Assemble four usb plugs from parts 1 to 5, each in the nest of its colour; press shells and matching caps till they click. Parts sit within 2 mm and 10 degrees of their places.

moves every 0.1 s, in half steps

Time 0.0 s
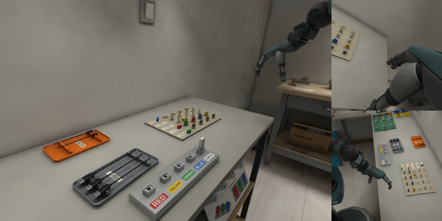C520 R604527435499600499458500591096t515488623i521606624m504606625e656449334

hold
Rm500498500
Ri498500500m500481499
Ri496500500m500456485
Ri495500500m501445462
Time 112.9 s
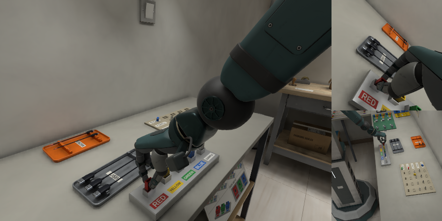C520 R495569330495600503425494566000t516538624i516558625m507545565e565451274

hold
hold
hold
Rt500504499i500496499
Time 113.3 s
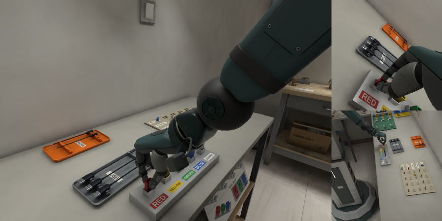C520 R495569330495600503425494566000t516538624i516558625m507545565e565451274

Rt500501500i500499500
Rt500499500i500501500
Rt500497500i500503500
Rt500495500i499505500
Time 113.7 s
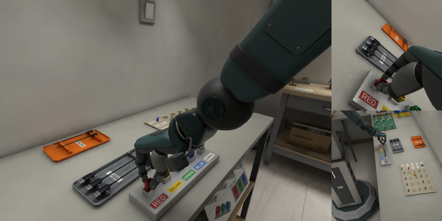C520 R495569330495600503425494566001t515536624i516559625m507545565e565451274

hold
Rt500496500m500500502
Rt500497500
Ri500501500m500498505
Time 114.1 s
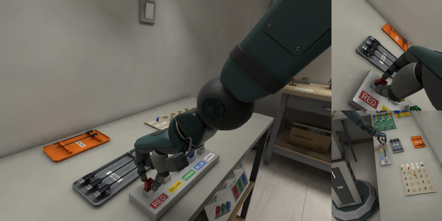C520 R495569330495600503425494566008t515531624i515564626m507545566e565451274

Rm500499504
R500496500
R500484500m499500502
R500470500m499500502
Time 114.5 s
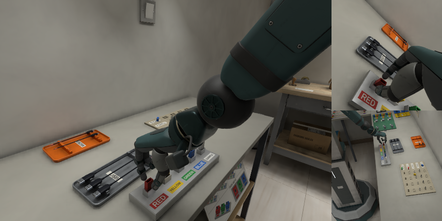C520 R495567330495600503425494566009t515530624i515564626m507543570e566451274

R500460500m500500502
R500454500m500500502
R500458500m500500502
R500468500m500500502
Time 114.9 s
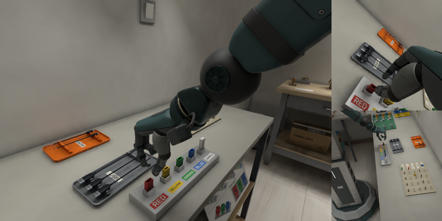C520 R495559330494600503425494566009t515530624i515564626m506543572e571449269

R500482500m500501502
hold
hold
hold
Rt500498500i500502500
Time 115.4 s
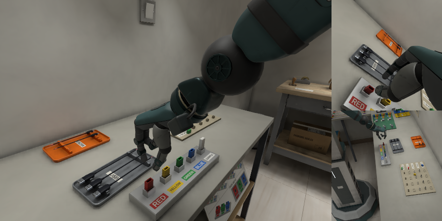C520 R495556330495600503425494566009t515530624i515564626m506544574e573449268

Rt500489502i499512502
Rt500475502i499527501
Rt500465500i500534499
Rt500469497i501528496
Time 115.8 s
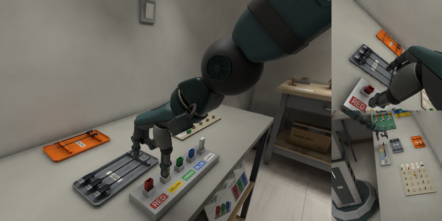C520 R495556330495600503425494566054t515501626i514596626m506544574e573449268

hold
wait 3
Rt500499500
hold
hold
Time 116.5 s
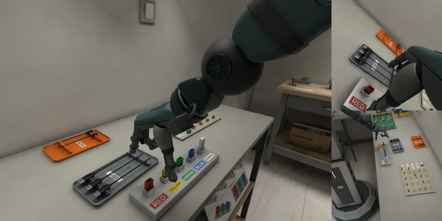C520 R495556330495600503425494566070t515488623i515601625m506544574e573449268

R486502519t500512501i500494500
R470504541500502500500i500489500
R458508560501504498500t500513500
R452508573501504498500t500509497i499490491
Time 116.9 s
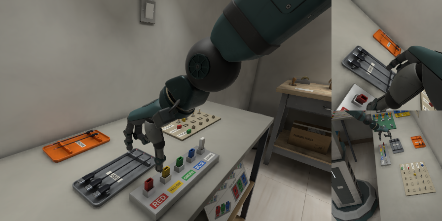C520 R490557337495600503426494567052t515500624i515591625m506544574e567450273

R446508579500504500500t500511490i500488483
R443510581500504500500t501512484i501489484
R445508581502504501500t501509486i502491491
R448508578t501511491i501490497
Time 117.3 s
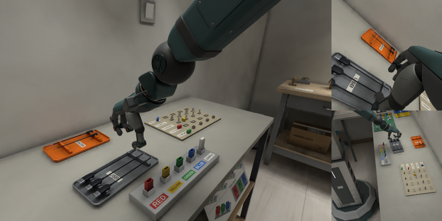C520 R478559355496600503428495569031t516515610i516576608m506544574e555457286

R456508568502502501500t501511496i501489499
R461506557500502500500t501510499i502488500
R469504545t501509500i501495500
R479502533i501495500
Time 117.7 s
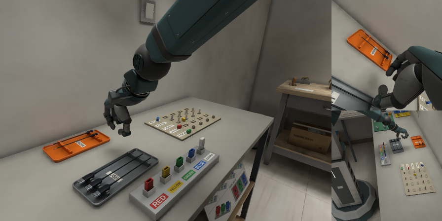C520 R469561367497600503429496570012t517526607i518563608m506544574e548465294

R490500518t500506500
R498500506t499495499i500497499
Rt499498498i500496498m500500497
R500500500t501502500i499500500m500499500
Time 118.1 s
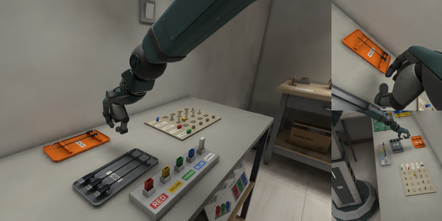C520 R468561370497600504429495571010t517527606i518560607m506544574e547466296

Rt501503501i500501501
R500500500500500500500t501503501m500500502
R502500501t500500499i500499500
Rt500502500i499500500 B495500500
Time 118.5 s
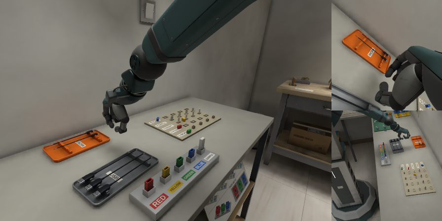C520 R468561370497600504429495571006t518531606i518561608m506543574e547466296

Rt500502499i500498499m500500499 B487500500
Rt500503499i500497499m500500497 B478500499
Rt500501500i500501500m499500500 B469500498
Rm500500501 B460500497
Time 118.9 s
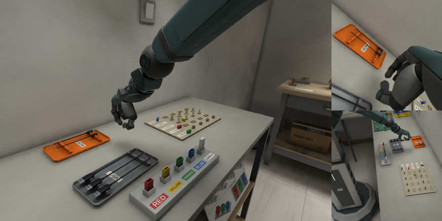C520 R472561375497600504429495571003t518533606i518559607m506543573e552466303

B453500497
B447500497
B441500496
B436500496
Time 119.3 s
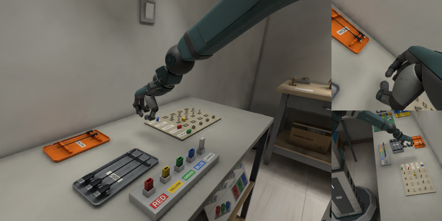C520 R486561392497600504430495571004t518533606i518561608m506543574e566466320

B433500496
B431500496
B430500495
B430501496
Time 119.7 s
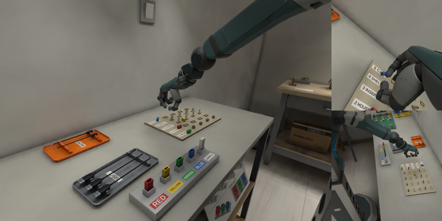C520 R508561419497600504431495572004t518533606i518561608m507543574e585466344

B431501496
B435500498
B439500498
B444500497
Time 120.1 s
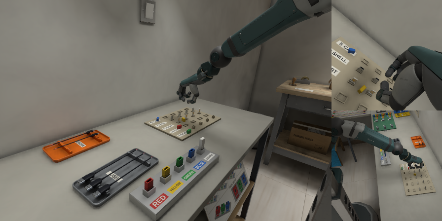C520 R527561443497600504432495573004t518533606i518561608m507543574e604466366

B450500497
B458500498
B466500497
B474500498
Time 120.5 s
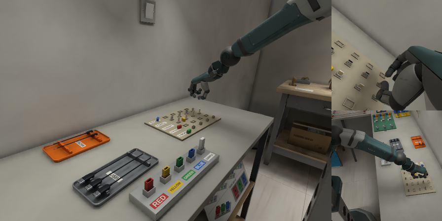C520 R540561458497600504432495573004t518533606i518561608m507543574e616466381

B483500499
B492500500
hold
hold
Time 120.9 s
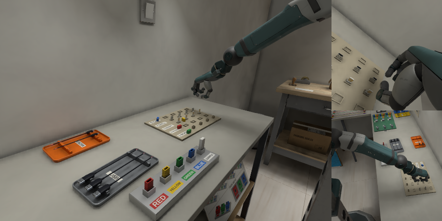C520 R544561462497600504432495574004t518533606i518561608m507543574e619466385

hold
hold
R503520503
R507542504500502500500
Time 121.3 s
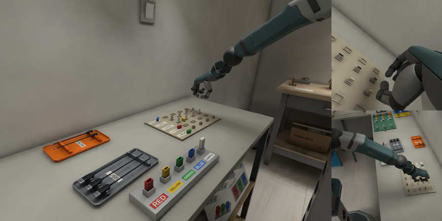C520 R544562462497600504432495574004t518533606i518561608m507543574e619466385

R508552507
R507550504500502500500
R503544503
R502536501
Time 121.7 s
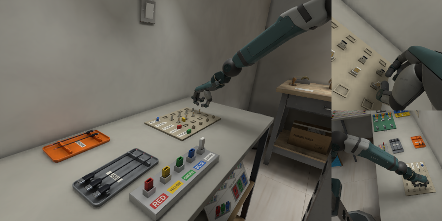C520 R545573463497600504433495574004t518533606i518561608m507543574e617470389

R500528500
R500518500
R500510500
hold
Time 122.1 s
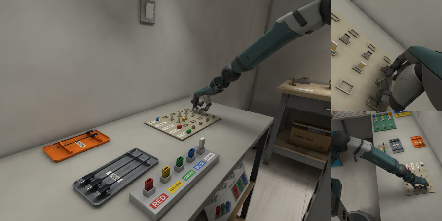C520 R545577463497600504433495574004t518533606i518561608m507543574e615472390

hold
hold
Rt500505500i501495500
hold
Ri500495500
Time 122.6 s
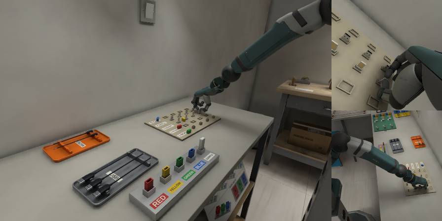C520 R545577463497600504433495574000t518537606i519557608m507543574e615472390

Ri500495500
Ri500495500
Rt500501500i501496500
Rt500498500i500499500
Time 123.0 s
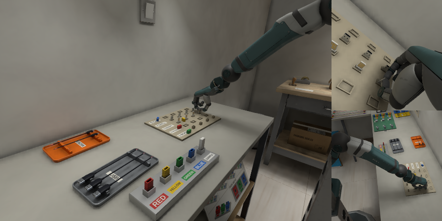C520 R545577463497600504433495574000t518538607i519553608m507543574e615472390

Rt500501499i500498499m500500499
Rt500504497i500497497m500500497
Ri501496497
Rt501505498i501496498m500500497
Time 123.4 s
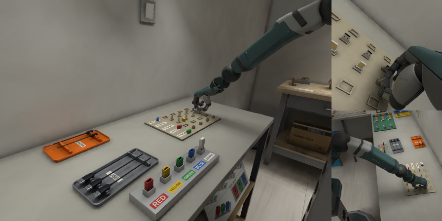C520 R545577463497600504433495574000t518539605i519552607m507544571e615472390

Rm500500497
Rm500500497
Rm500500497
R500496500m500500497
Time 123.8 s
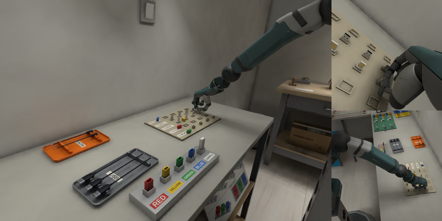C520 R545577463497600504433495574000t518539606i519552608m507544568e615472390

R500490500
R501476498m500500497
R501456498
R509440490
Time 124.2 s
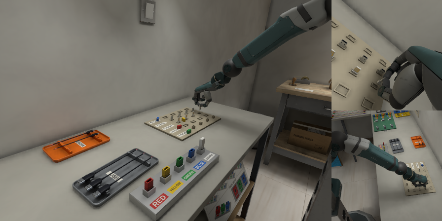C520 R545570463497600504433495574000t518539606i519552608m507544565e617470388

R523430474501500503500i501495497m500501498
R542442453503500503500
R557468432503500503500
R566490422501500503500
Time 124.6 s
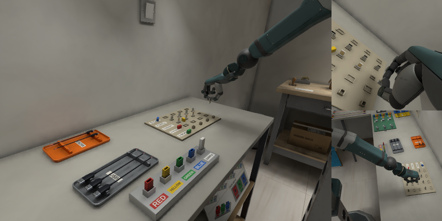C520 R555561451494600506434492574000t518539606i520552608m507545563e626459378

R570498419501500503500
R570500419501500503500
R567502421501500503500
R560502429
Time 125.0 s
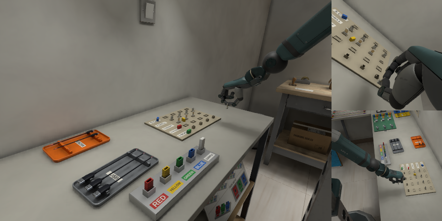C520 R570560434492599508434489574000t518539606i520552608m507545563e637452365

R550502442500500500500
R533502462
R514500483500500500500
R501500496
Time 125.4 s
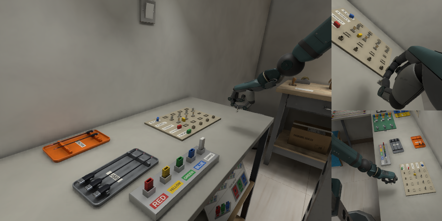C520 R576560428491599509434488574000t518539606i520552608m507545563e643449358

hold
hold
R500500500 B503500499
B510500500
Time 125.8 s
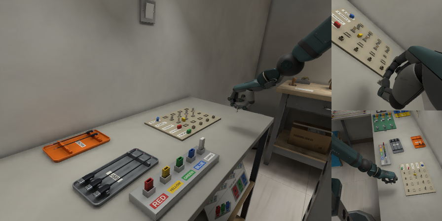C520 R575561427491599508434488574000t518539606i520552608m507545563e643449358

B521500500
B532500500
B542500500
B551500501
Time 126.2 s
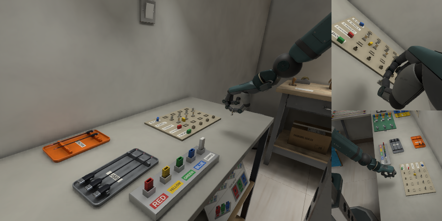C520 R565561416491599508434488574000t518539606i520552608m507545563e635449349

B558500501
B563500501
B565500500
B567500500
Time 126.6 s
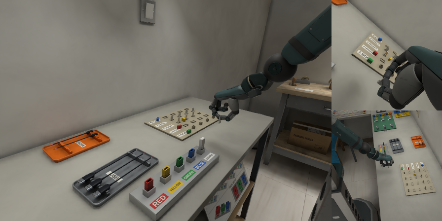C520 R547561395491599508434488574000t518539606i520552608m507545563e617449328

B566500501
B564500501
B560500501
B553500500
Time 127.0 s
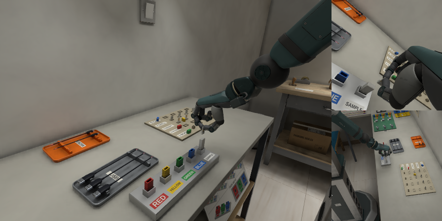C520 R529561374491599508434488574000t518539606i520552608m507545563e600449308

B546500500
B537500500
B526500500
B515500500
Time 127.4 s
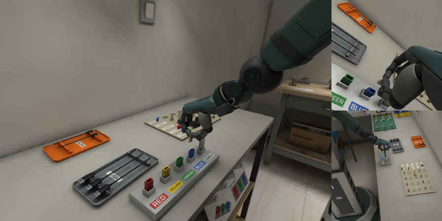C520 R520561363492599508434488574000t518539606i520552608m507545563e589449295

hold
hold
hold
hold
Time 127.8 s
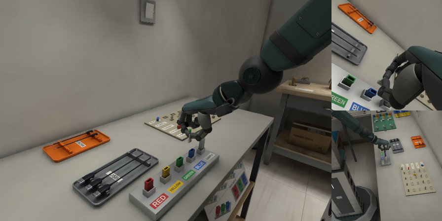C520 R520561363491599508434488574000t518539606i520552608m507545563e588449294

hold
hold
R507512498499500497500
R513524498497500495500
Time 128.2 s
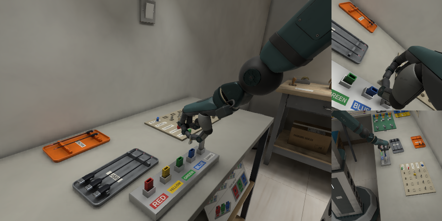C520 R521562363493599508434489574000t518539606i520552608m507545563e588449294

R511526499497500495500
R506518500
R503510499
hold
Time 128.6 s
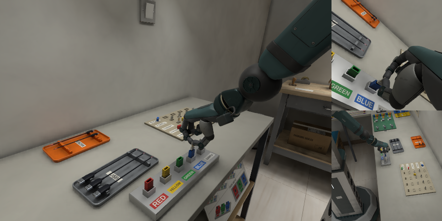C520 R522566362494600507433491574000t518539606i520552608m507545563e586450296

hold
hold
R499500502503498499500
R497502501506494500500
R498506499
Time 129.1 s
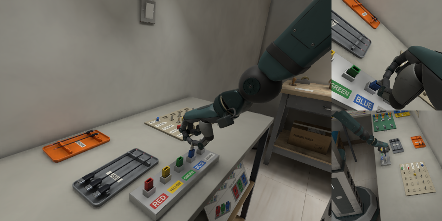C520 R522566363494599509432489572000t518539606i520552608m507545563e586450297

R501508498
R500510500t502504499
R500514500
R500516500
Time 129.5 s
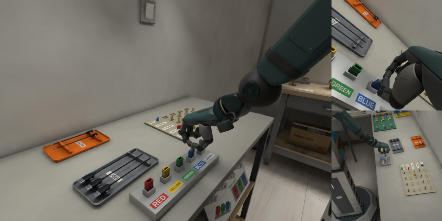C520 R522568363494599509432489572000t519539606i520552607m507545563e584450298

R502514501
R500510500
R500508500
hold
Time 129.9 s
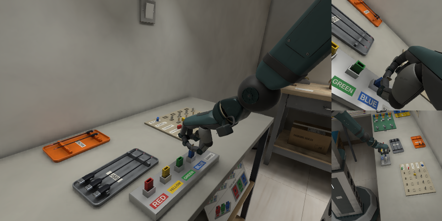C520 R522570363494599509432489572000t519539606i520552607m507545563e583451299

hold
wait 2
Rt500502499i500498499
Rt500501500i500499500
Rt500498500i500502500
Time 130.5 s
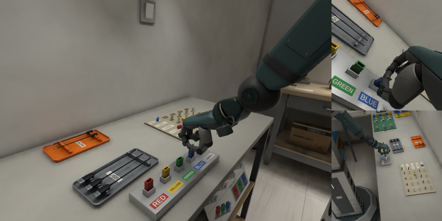C520 R522570363494599509432489572000t519539606i520552608m507545563e583451299

Rt500495500i500504500
Rt500492501i499509500m500499503
Rt499492502i499509500m500499506
Rt498493501i498505500
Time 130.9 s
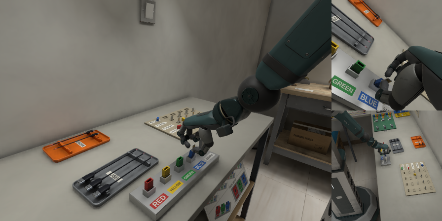C520 R522570363494599509432489572005t519532606i519561607m507544567e583451300

Rt498495501m500500506
R500490500t499498501m500500506
R500470500t500503500
R488456511i500499500
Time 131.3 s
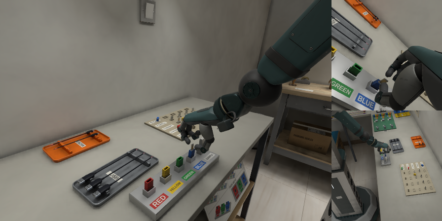C520 R522566363494599510432489572007t517531607i518562607m507543573e585450298

R469454532498500499500t500503499
R448466553496500499500t500502500
R435484567496500499500
R426498573496500499500
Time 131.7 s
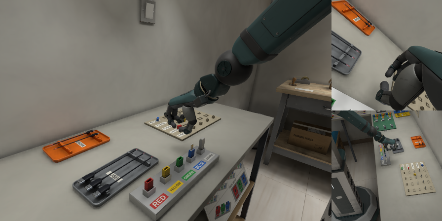C520 R510560375495600507432492573004t518533607i518561607m507543574e581452302

R424500575
R426500575498500499500
R428500576498502499500
R434500569497502501500
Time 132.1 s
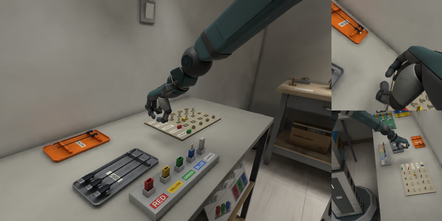C520 R494561391497600504432495573004t518533607i518561607m507543574e569460314

R445500556
R464500535500500500500
R485500514
hold
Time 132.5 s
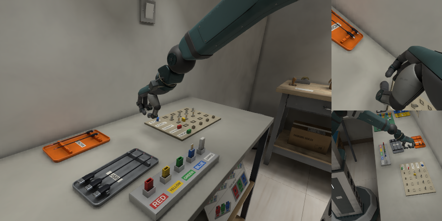C520 R488561397497600503432495573004t518533607i518561607m507543574e564466320

R500498500
hold
B497500500
B489500500
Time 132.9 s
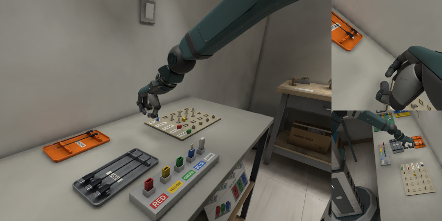C520 R488561397497600504432495573004t518533607i518561607m507543574e564466320

B477500500
R503500503 B465500499
B455500499
B447500499
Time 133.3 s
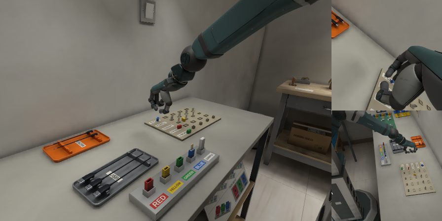C520 R499561410497600504432495573004t518533607i518561607m507543574e573466331

B441500499
B436500499
B434500499
B436500499
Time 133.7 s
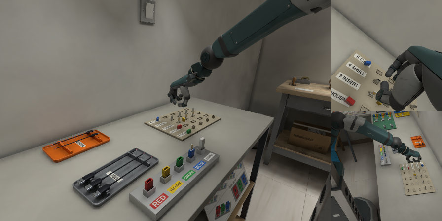C520 R517561432497600504432495574004t518533607i518561607m507543574e591466351

B439500499
B444500499
B452500499
B461500499
